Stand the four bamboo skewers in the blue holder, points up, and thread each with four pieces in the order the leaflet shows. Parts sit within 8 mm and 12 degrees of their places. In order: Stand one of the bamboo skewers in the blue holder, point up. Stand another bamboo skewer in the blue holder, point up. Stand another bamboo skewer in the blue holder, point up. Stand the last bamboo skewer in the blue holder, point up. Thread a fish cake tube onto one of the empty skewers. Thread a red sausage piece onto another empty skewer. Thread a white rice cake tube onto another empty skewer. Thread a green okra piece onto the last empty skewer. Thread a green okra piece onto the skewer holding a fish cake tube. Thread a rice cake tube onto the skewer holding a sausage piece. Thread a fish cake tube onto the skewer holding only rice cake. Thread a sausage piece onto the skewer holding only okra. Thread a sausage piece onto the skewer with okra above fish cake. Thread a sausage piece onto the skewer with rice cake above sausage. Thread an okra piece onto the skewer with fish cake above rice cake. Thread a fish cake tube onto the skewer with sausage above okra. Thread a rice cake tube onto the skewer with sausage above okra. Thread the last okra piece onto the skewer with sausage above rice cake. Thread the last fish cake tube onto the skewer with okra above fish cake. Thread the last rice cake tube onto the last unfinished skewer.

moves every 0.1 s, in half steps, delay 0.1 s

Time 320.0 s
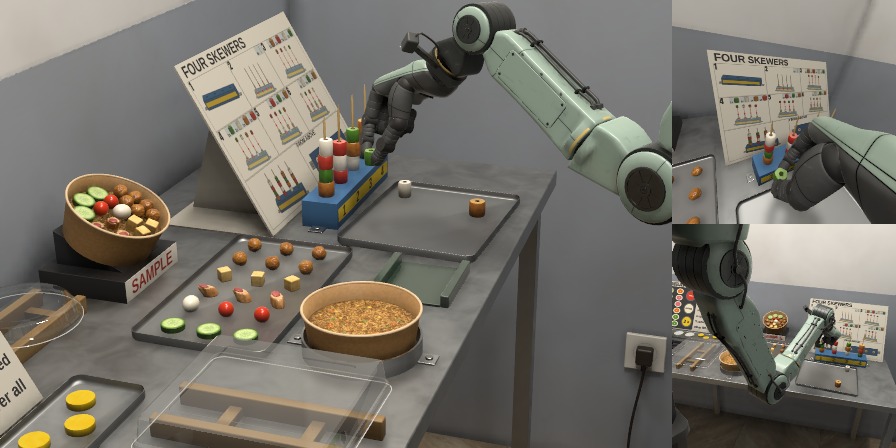C523 R512636656460591486468500595004t519540649i521574650m508553577r487550569e602626581

R497470532500536500500r500502499
R497470532501536498500
R496472533501534498500
R496472533501534498500
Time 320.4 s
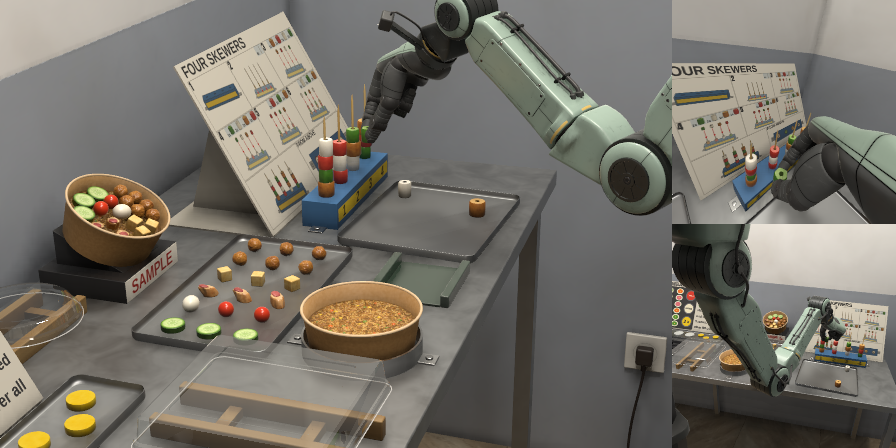C523 R512631663458590496492500600005t519540649i521574650m508554575r487552568e596623584

R493472533500536500500
R490472534500536500500
R488474534501534498500
R482474532501530498500
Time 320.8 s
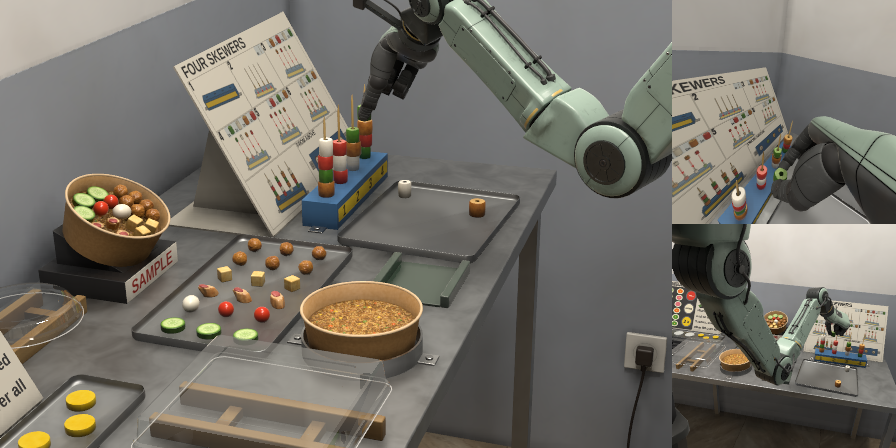C523 R510624671458590508520501598005t519540649i521574650m508554575r487552568e587617588

R480482525501520498500
R482490516500512500500
R487494510500506500500
R493496505
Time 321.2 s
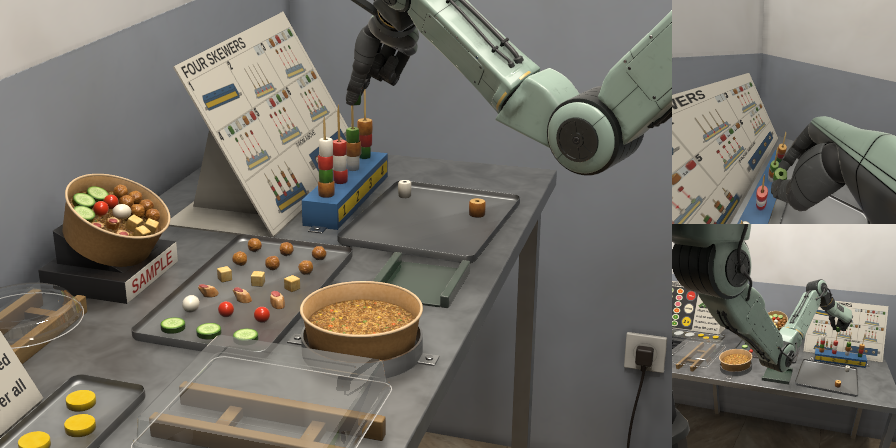C523 R506621676460591514533501594005t519540649i521574650m508554575r487552568e581612591

R496498502500502500500
R499500502
R499500502
hold
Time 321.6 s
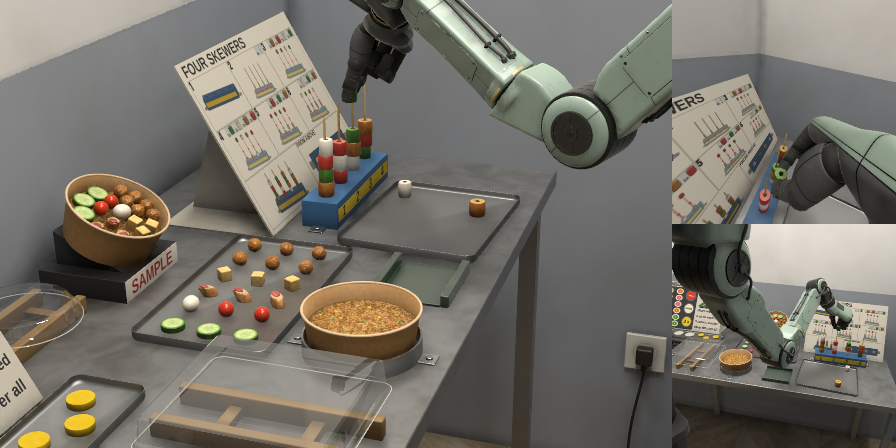C523 R505621677460591514534500594005t519540649i521574650m508554575r487552568e580611591

hold
hold
R486500504
R472504508
R474508507
